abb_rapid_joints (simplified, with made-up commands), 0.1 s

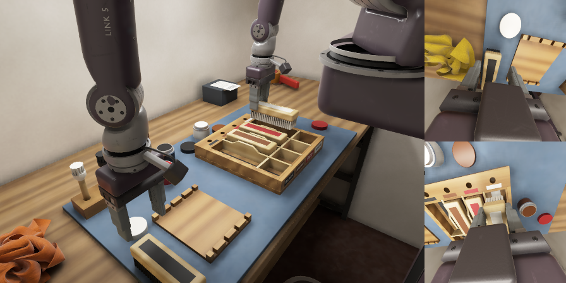R joints -5 42 37 89 0 12 4, 422 -159 928, 1 0 -100, 0 -100 0, 45. L joints 38 44 34 98 6 4 -45, 318 390 917, 0 -1 -100, 0 -100 1, 62. Torso joints 872. Base. Camera -7 579 1276, 56 -66 -50, -77 -64 -2
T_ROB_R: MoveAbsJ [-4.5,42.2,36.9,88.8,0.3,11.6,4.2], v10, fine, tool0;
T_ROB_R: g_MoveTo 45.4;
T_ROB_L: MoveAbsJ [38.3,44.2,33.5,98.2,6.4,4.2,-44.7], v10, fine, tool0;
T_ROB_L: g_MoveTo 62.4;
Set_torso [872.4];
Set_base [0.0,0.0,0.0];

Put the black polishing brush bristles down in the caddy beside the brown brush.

T_ROB_R: MoveAbsJ [-4.5,42.3,36.8,88.7,0.3,11.9,4.2], v10, fine, tool0;
T_ROB_R: g_MoveTo 35.6;
T_ROB_L: MoveAbsJ [39.8,48.1,33.9,95.3,3.9,2.6,-43.8], v200, fine, tool0;
Set_base [-0.1,0.1,0.0];
